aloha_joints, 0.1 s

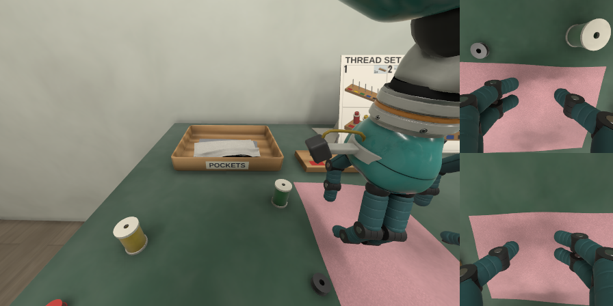R joints 57 84 -65 127 73 -71 -118, 358 -303 60, 11 1 -99, -99 3 -11, 42, tips 0 -30 146, 12 29 147, -12 29 147. L joints 105 6 -95 83 -89 67 97, 358 -154 61, 10 -1 -100, 99 -3 10, 42, tips 0 30 145, 12 -29 147, -12 -29 147. Torso joints 482. Base. Head 3 32. Camera 197 5 260, 85 5 -53, 5 -100 0
[1.841, 0.110, -1.666, 1.445, -1.559, 1.173, 1.685, 0.33, 0.000, 0.030, 0.145, 0.012, -0.029, 0.147, -0.012, -0.029, 0.147, 0.991, 1.459, -1.129, 2.224, 1.282, -1.233, -2.061, 0.33, 0.000, -0.030, 0.146, 0.012, 0.029, 0.147, -0.012, 0.029, 0.147, 0.482, 0.000, 0.000, 0.000, 0.054, 0.560]

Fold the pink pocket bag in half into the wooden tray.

[1.819, 0.092, -1.686, 1.427, -1.581, 1.153, 1.688, 0.33, 0.000, 0.030, 0.145, 0.012, -0.029, 0.147, -0.012, -0.029, 0.147, 0.967, 1.439, -1.144, 2.208, 1.242, -1.214, -2.055, 0.33, 0.000, -0.030, 0.146, 0.012, 0.028, 0.147, -0.012, 0.028, 0.147, 0.482, 0.000, 0.000, 0.000, 0.054, 0.560]
